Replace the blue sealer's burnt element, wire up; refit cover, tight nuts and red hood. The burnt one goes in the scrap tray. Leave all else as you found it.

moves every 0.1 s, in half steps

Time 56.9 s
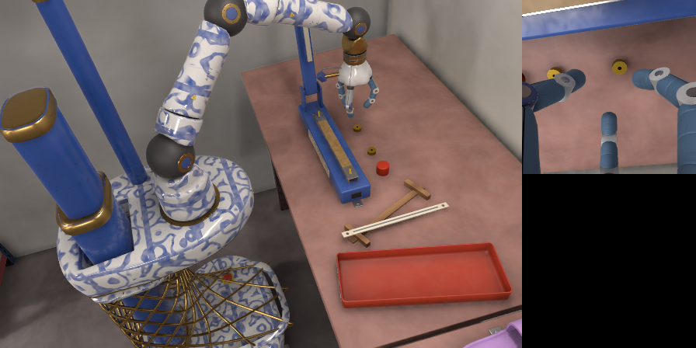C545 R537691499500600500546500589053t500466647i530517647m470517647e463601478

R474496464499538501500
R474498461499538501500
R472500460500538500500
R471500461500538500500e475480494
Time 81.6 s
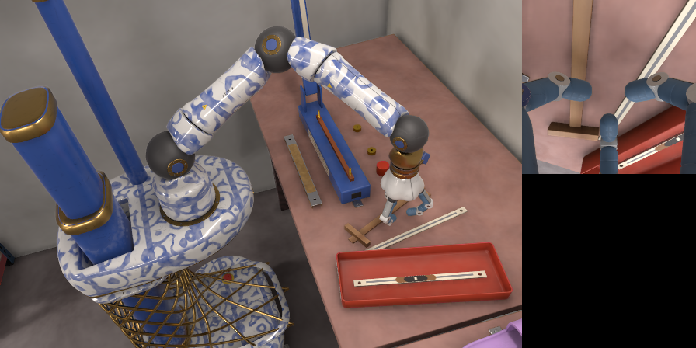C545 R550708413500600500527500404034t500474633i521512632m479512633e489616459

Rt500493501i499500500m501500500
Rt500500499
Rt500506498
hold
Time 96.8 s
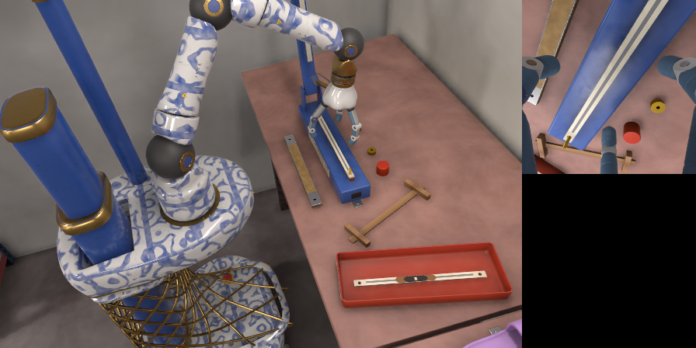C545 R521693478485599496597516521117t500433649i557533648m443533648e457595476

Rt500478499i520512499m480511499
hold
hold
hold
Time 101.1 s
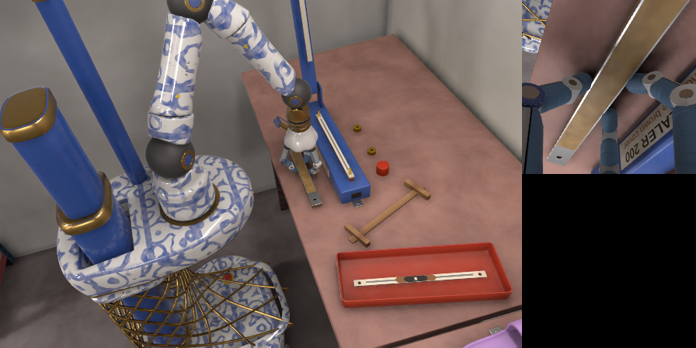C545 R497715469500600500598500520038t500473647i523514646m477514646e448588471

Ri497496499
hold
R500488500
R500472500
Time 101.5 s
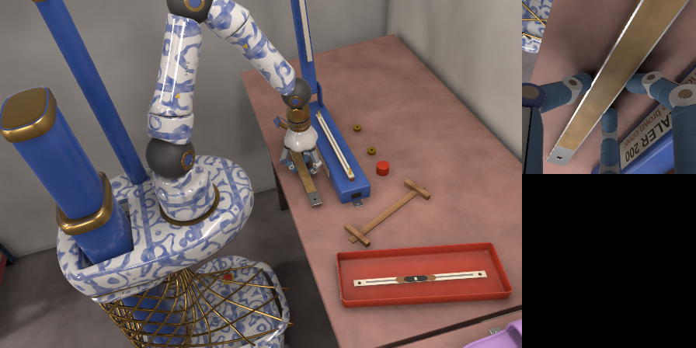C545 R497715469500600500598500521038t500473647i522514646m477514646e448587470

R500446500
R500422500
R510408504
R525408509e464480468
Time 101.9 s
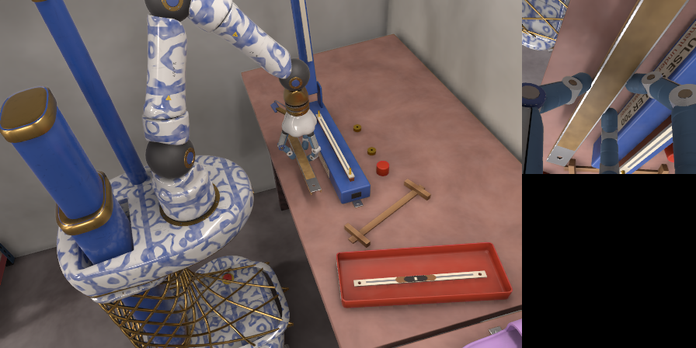C545 R498699470500600501598500520038t500473647i522514646m477514646e439581462

R555432517i498496498m502496499
R582464527
R594492531
R589504528
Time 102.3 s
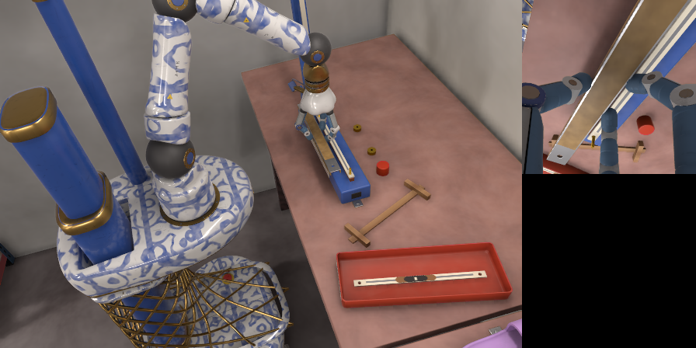C545 R513690475499600500598501520038t500473647i522514645m477514646e444585468

R560516519
R532526510i499496499
R511522503500498497500
hold
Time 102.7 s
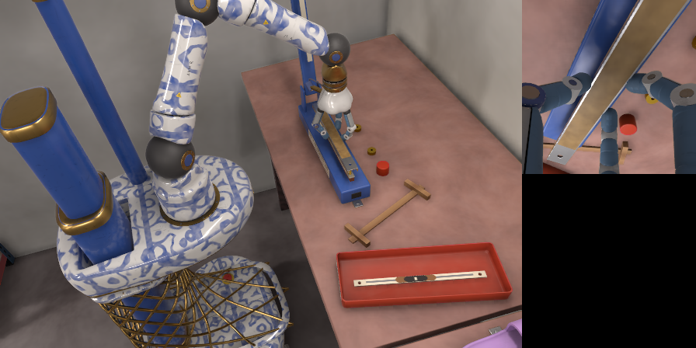C545 R521694477499600500598501521038t500473647i523513645m477514646e451590473

hold
hold
R497504500
R497508500499502499500
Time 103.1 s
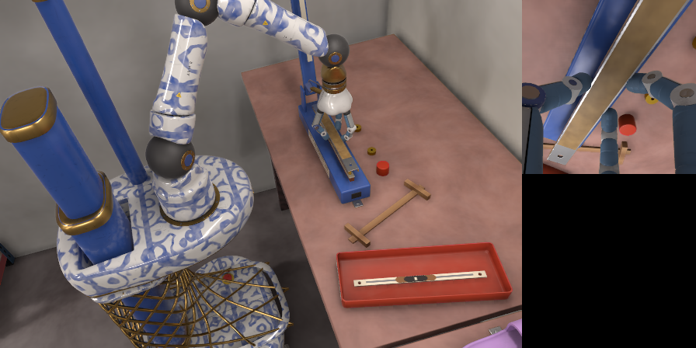C545 R521695477500600500598500521038t500473647i523513645m477514646e451590473

R500510500
R503508500497500500500
R500506500
R497502503
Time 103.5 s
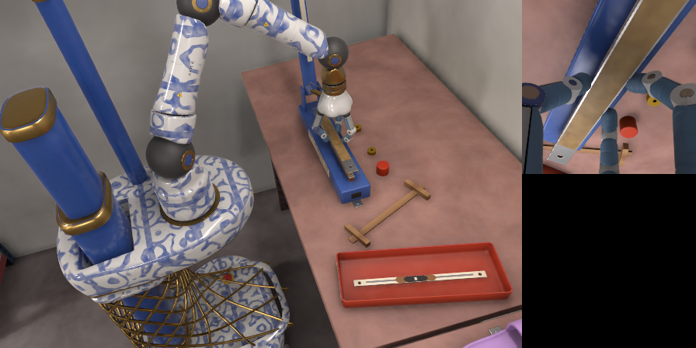C545 R521697477500600498598500521038t500473647i523513645m477514646e452591475

R496500499
R497500497
R500502497
R503502497
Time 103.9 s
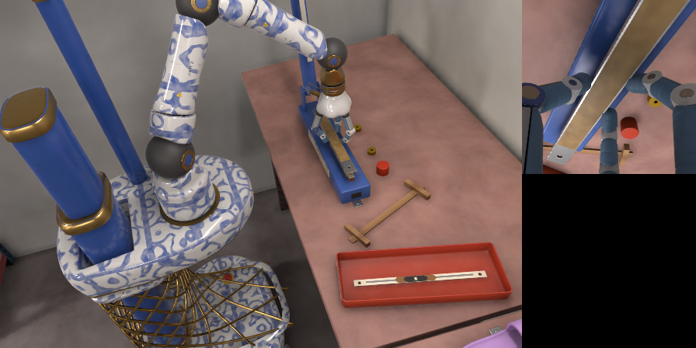C545 R521697477501600498598500521038t500473647i523513645m477514646e452591474

hold
R501500501
R499500504
R499502504
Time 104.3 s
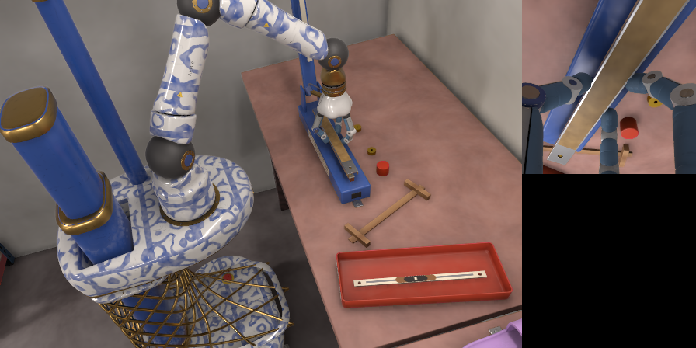C545 R521697477500600498598500521038t500473647i523513645m477514646e452591475

R499504501
R499506499
R500504497
hold
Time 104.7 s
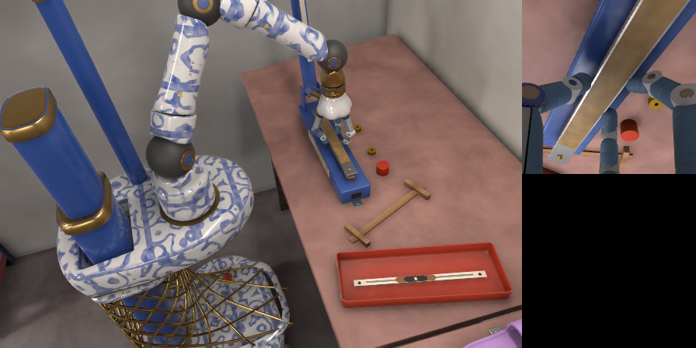C545 R521698477500600498598500521038t500473647i523513645m477514646e452592475

hold
hold
R500506500
R501512499
R501516499
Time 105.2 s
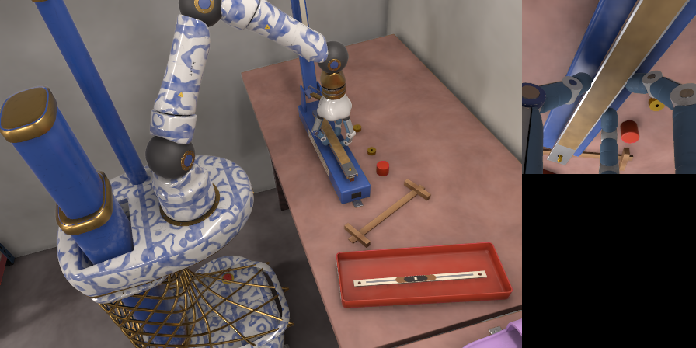C545 R521700477500600498598500521038t500473647i523513645m477514646e453592475

R500516500
R500510500
hold
hold
Rt500505498i499497500m501497499
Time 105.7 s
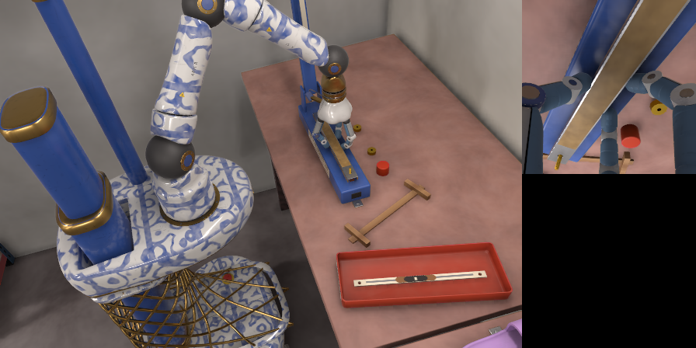C545 R521702477500600498598500521038t500473647i523513646m477514646e454593476

Rt500502500i500499500m500499500
Rt500499500i501500500m499500500
Rt500499500i501501500m499501500
Rt500498500i502501500m498501500
Rt500498500i503501500m497501500
Rt500495500i505502500m495502500
hold
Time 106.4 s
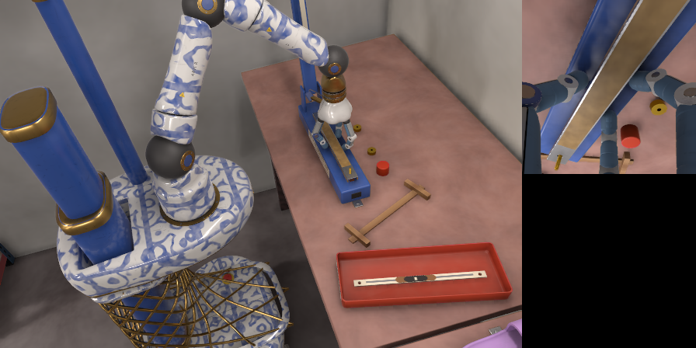C545 R521702477500600498598500521048t500468647i527516646m472516646e454593476

Ri503502501
hold
R500498500m499501501
R500484500e490496501
R500468500500498500500e485490495
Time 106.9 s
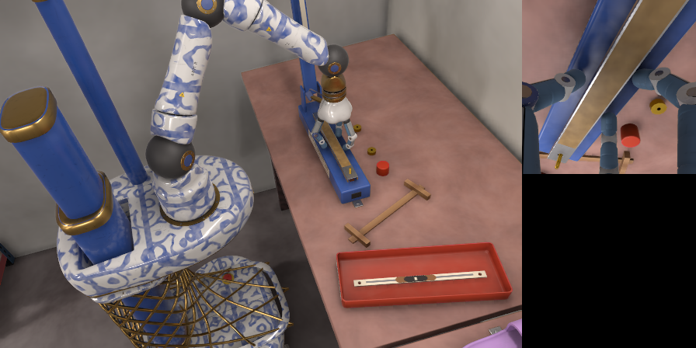C545 R521701477501600498598500521053t500466647i530517647m470517647e453593476

R499456499500488500500e483484486
R500454500500478500500
R506462509500470500500
R512476519501466501500
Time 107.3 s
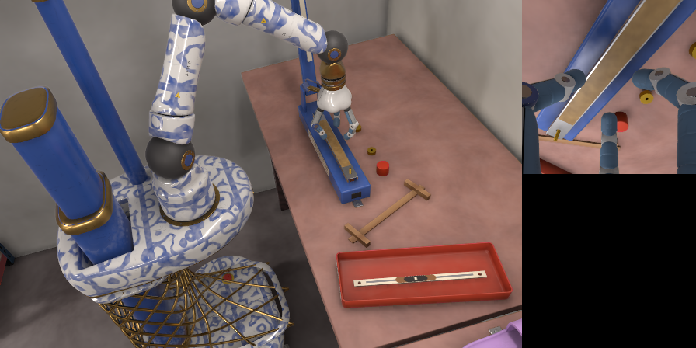C545 R522692478501600498594500535053t500466647i530517647m470518647e450589472

R521488527501466501500
R525496534500464500500
R526500539500462500500
R526500539500462500500
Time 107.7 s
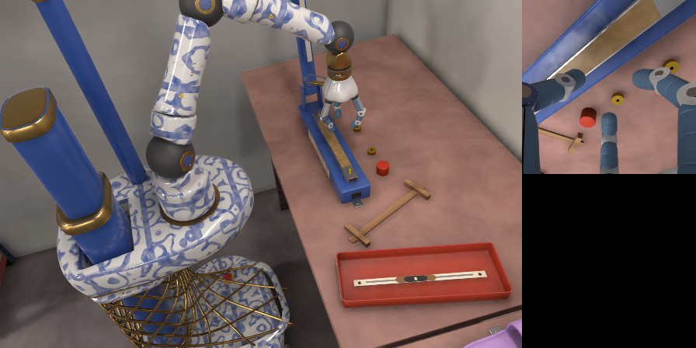C545 R526690485501600499581500558053t500466647i530517647m470518647e454592474

R528500537500464500500
R526500539500464500500
R526500539503462500500
R525502537503462500500
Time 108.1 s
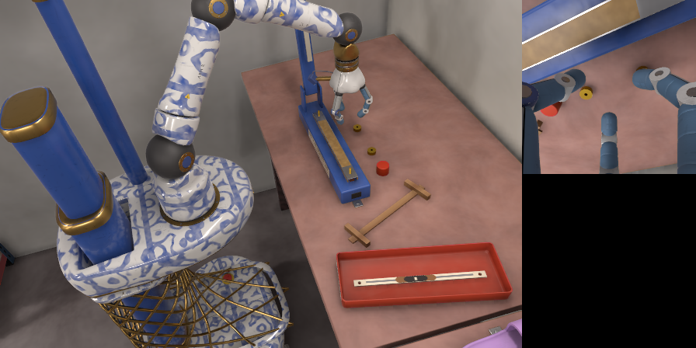C545 R532690493500600499562501578053t500466647i530517647m470518647e459596476

R522504532500462500500
R521506527500464500500
R518508524501464499500e515518510
R515512521503462500500
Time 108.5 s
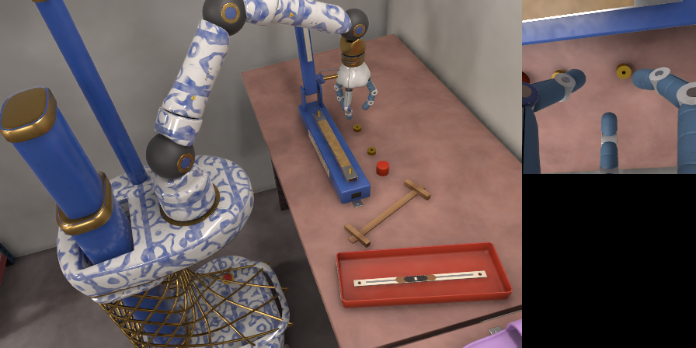C545 R537692499500600499538501592053t500466647i530517647m470518647e464600477

R514518523500462500500
R515524521500464500500
R512530519501464499500
R510536513501464499500
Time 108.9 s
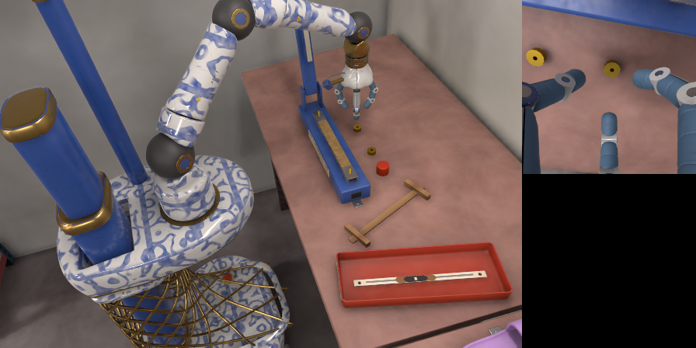C545 R540697504500600499511501599053t500466647i530517647m470518647e468605479

R506540509500464500500
R504542504501464501500
R501538501501468501500
R500530500501476499500
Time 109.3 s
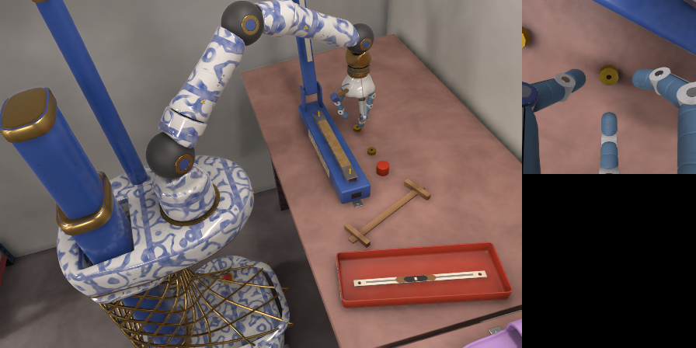C545 R541705505499600500485500599053t500466647i530517647m470518647e472608479

R499516501501486499500
hold
R501500499
hold
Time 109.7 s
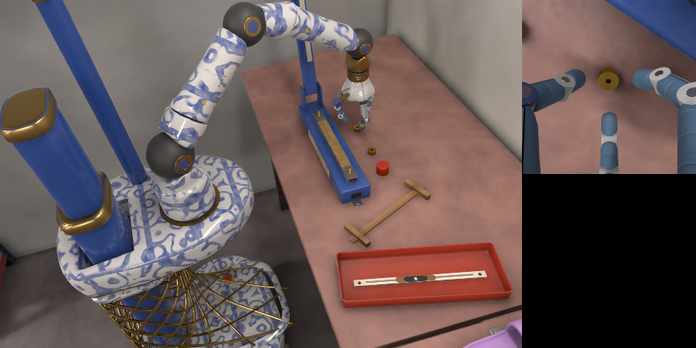C545 R541708505500600500479500598053t500466647i530517647m470518647e473609479

R499502499t500503500i497498500m503498500
R499514499t500506500i496497500m505497500
R500528500i496497500
R501536499t500501500i499499500m501499500
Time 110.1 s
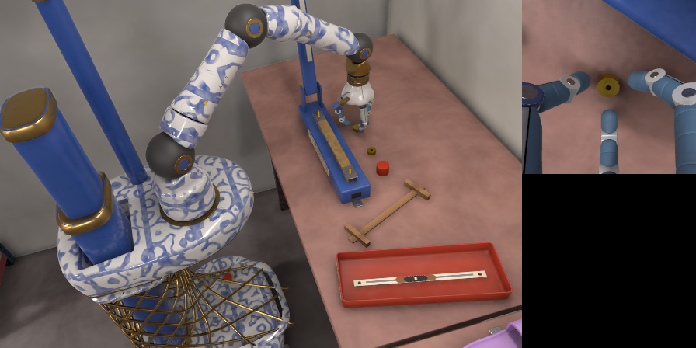C545 R541712505500600500479500598043t500471647i526515647m474515647e473610479

R501532499t500504498i494497498m506496498
R500520500t500502500i498499500m502498500
Rt500503499i497498499m504498499
Rt500504499i496498499m504498499
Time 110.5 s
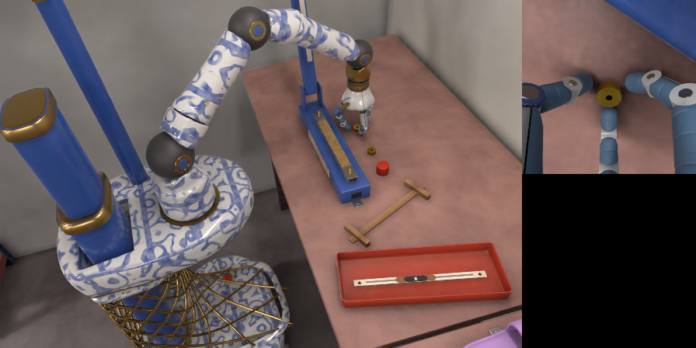C545 R541715505500600500479500598036t500474646i523513646m478513646e475612480

Rt500504499m504498498
Rt500500501i500500501m501500501
Rt500502501i498499501m502499501
Ri498499501
Rt500504501i497498501m503498501
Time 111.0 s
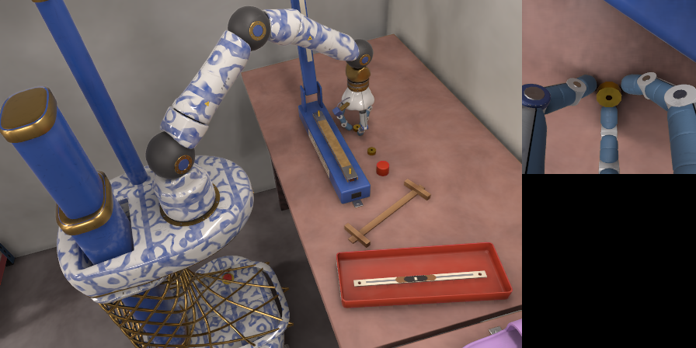C545 R541715505500600500479500598028t500478646i519511646m481511646e475612480

Rt500504500i496498500m503498500
Rt500505500i496498500m504498500
Rt500505500i495497500m505497500
Rt500499500i498499500m500499500
Rt500503499i496498498m504497498
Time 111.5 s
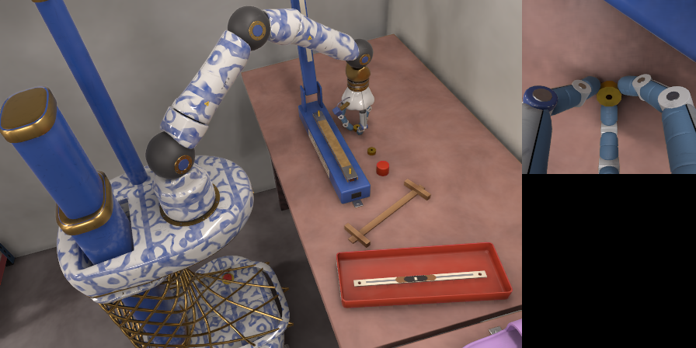C545 R541715505500600500479500598022t500481647i516509647m484509647e475612480

Rt500506496i492496495m508495495
Rt500510496i489494494m511494494
Rt500509496i490494495
hold
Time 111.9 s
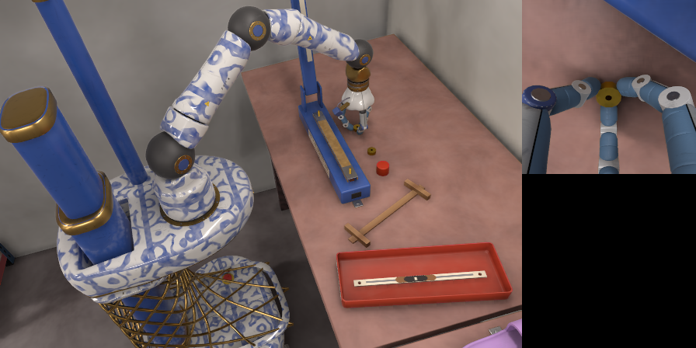C545 R541715505500600500479500598019t500482646i515509646m485509646e475612480

hold
R500484500
R500464500e487486501
R500436500500494500500
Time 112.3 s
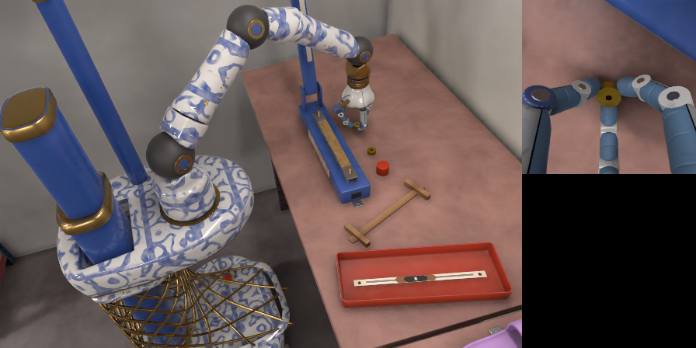C545 R541712505500600500479500598019t500482646i515509646m485509646e473611480

R497416500500488500500
R484404501500482500500
R466408502499476501500
R435438507499474501500
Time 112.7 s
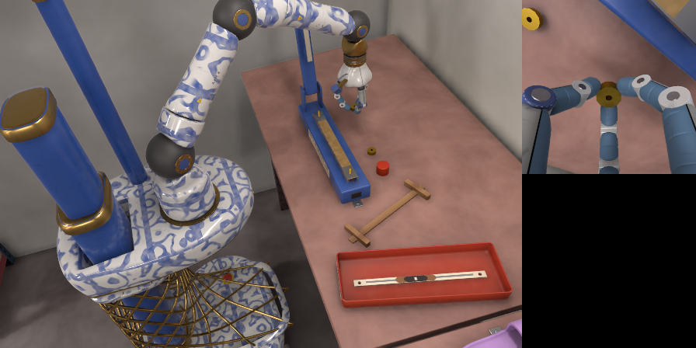C545 R537693505500600500467500594019t500482646i515509646m485509646e467601475

R408472511500476500500
R399490514500478500500
R406498512499480501500
R435508507499486501500
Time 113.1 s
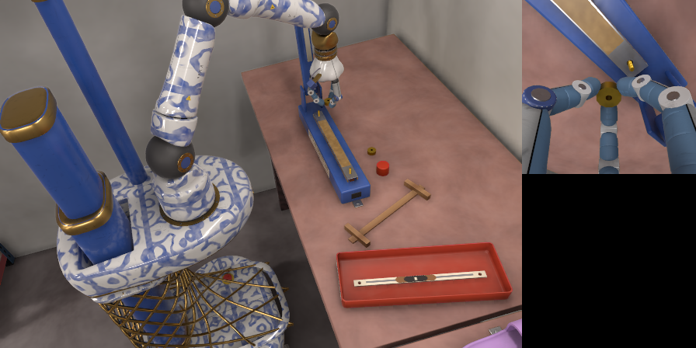C545 R518689508501600500452500588019t500482646i515509646m485509646e454591471

R462514504499490501500
R484510501e493500507
hold
hold
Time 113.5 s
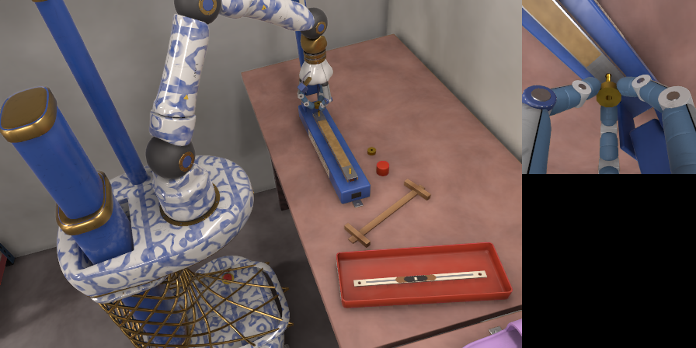C545 R513691508500600500448500585019t500482646i515509646m485509646e452589471

hold
hold
R500504500
R500508500
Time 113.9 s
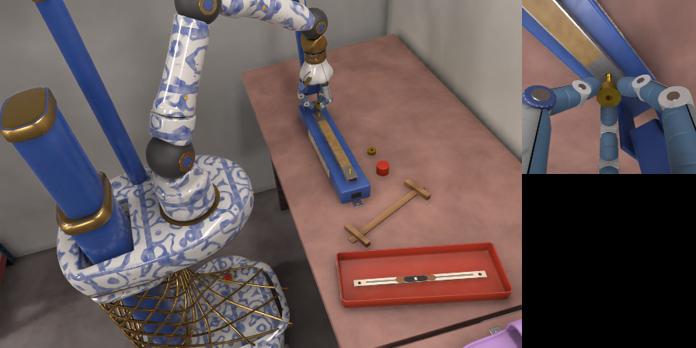C545 R513692508500600500448500585019t500482646i515509646m485509646e452590472

R501510499
R501510499
R500510500
R500510500
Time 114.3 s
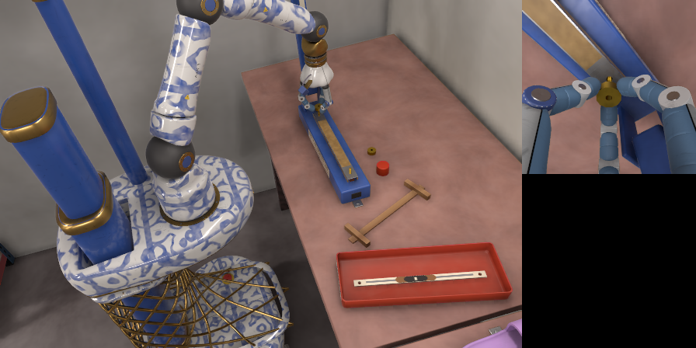C545 R513694508500600500448500585019t500482646i515509646m485509646e453590472

R500510500
R500510500
R500512500
R500510500
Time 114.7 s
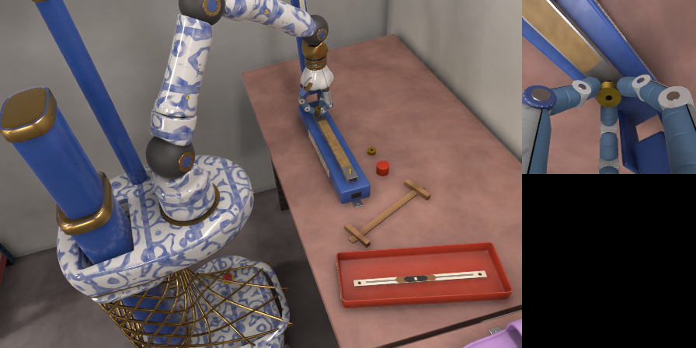C545 R513696508500600500448500585019t500482646i515509646m485509646e453591473

R500510500
R500508500
R500506500
hold
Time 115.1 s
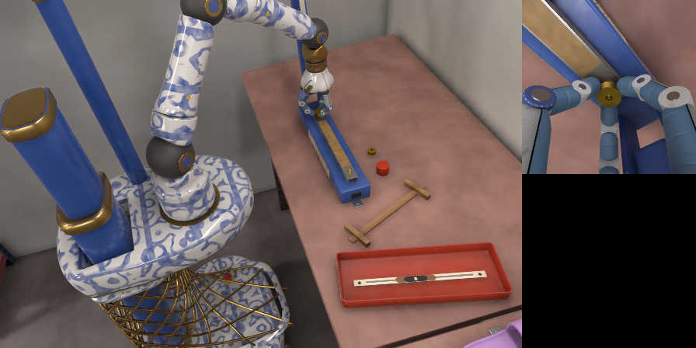C545 R513698508500600500448500585019t500482646i515509646m485509646e454592473

hold
R500500500500516500500
R500500500500532500500
R500502500500540500500
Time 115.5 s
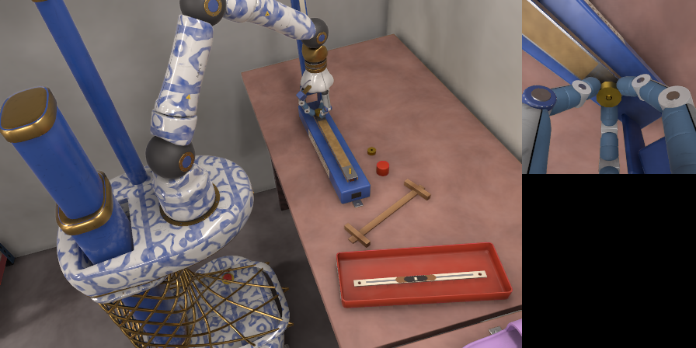C545 R513698508500600500458500591019t500482646i516508646m485509646e453592474

R500502500500540500500
R500502500500540500500
R500502500500536500500
R500502500500522500500
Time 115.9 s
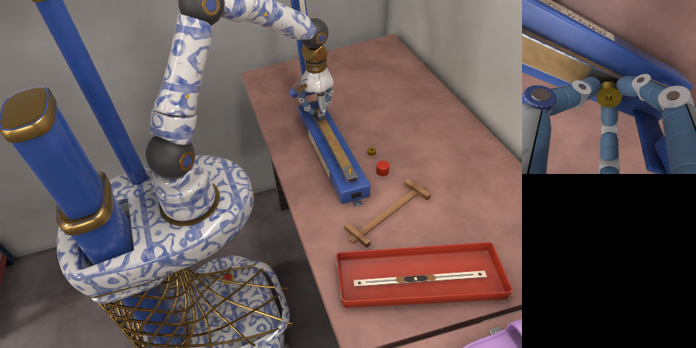C545 R513698508500600500486500599019t500482646i516508646m485509646e452592475

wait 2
Rt500506497i492496496m507495496
Rt500502499i497499499m502498499
Rt500499500i501500500m499500500
Rt500499500i501501500m499501500
Rt500498500i502501500m499501500
